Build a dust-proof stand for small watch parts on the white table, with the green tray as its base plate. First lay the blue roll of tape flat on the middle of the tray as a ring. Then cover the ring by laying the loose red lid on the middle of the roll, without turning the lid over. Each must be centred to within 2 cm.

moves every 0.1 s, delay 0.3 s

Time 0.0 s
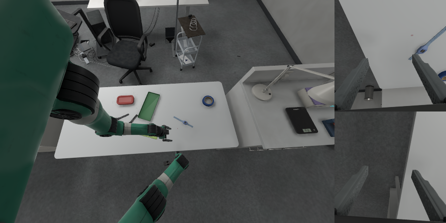C569 R520721243500600500492500600080e489617214 L509721288548588504492500600080e431629282 E586569

hold
B500500502
B501499507
B502498514
B503497522
B504496529
B505495536
B506494543
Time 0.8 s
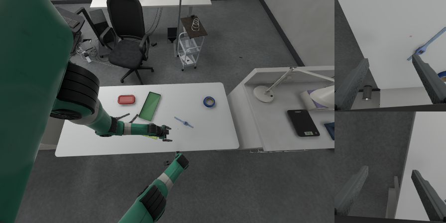C569 R520721243500600500492500600080e488617214 L509721288548588504492500600080e431629282 E586569

B507493549
B508492555
B509492561
B510492567
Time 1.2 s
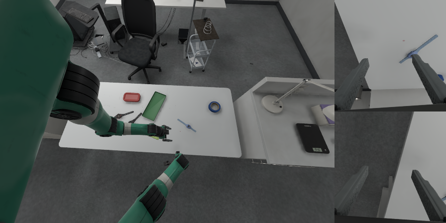C569 R520721243500600500492500600080e488617214 L509721288548588504492500600080e432629283 E586569

B511491572
B511490576
B511489579
B512489582
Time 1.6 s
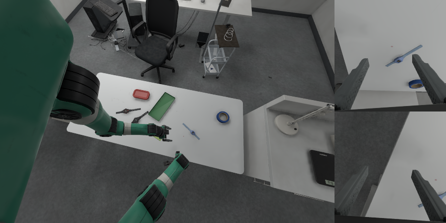C569 R520721243500600500492500600080e488617214 L509721288548588504492500600080e432629283 E586569

B513489585
B513489587
B513489589
B513488590
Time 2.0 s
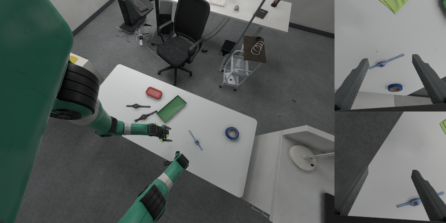C569 R520721243500600500492500600080e487617214 L509721288548588504492500600080e432629283 E586569

B513488590
B513488589
B513489588
B513489587
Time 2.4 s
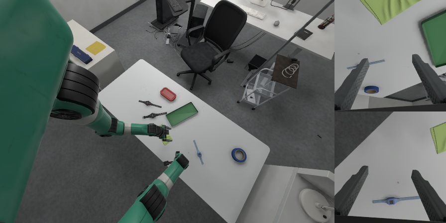C569 R520721243500600500492500600080e487617214 L509721288548588504492500600080e432629283 E586569

B512489584
B512490581
B511490578
B511490574
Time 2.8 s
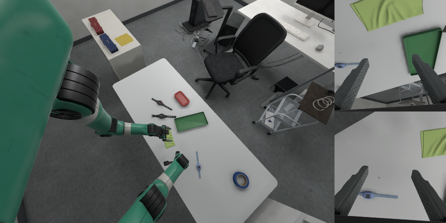C569 R520721243500600500492500600080e487617214 L509721288548588504492500600080e432629283 E586569

B510491569
B509492564
B508492559
B508493553
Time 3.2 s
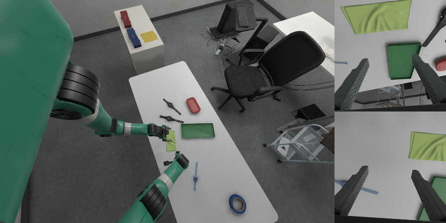C569 R520721243500600500492500600080e488617214 L509721288548588504492500600080e432629283 E586569

B507494546
B506495540
B504495533
B503496526
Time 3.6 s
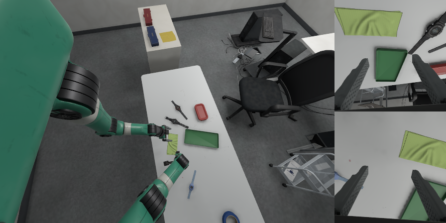C569 R520721243500600500492500600080e488617214 L509721288548588504492500600080e432629283 E586569

B502497518
B502499511
hold
hold
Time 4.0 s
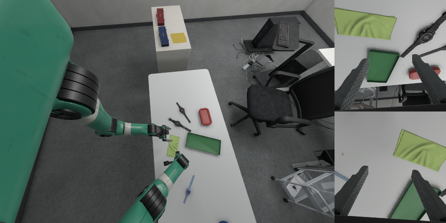C569 R520721243500600500492500600080e488617214 L509721288548588504492500600080e431629282 E586569

hold
hold
hold
E497500
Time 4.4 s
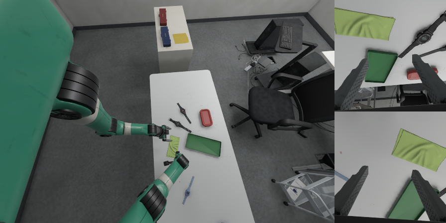C569 R520721243500600500492500600080e489617214 L509721288548588504492500600080e431629282 E586569

E482499
E455496
E422494
E390491
E363489
E346488
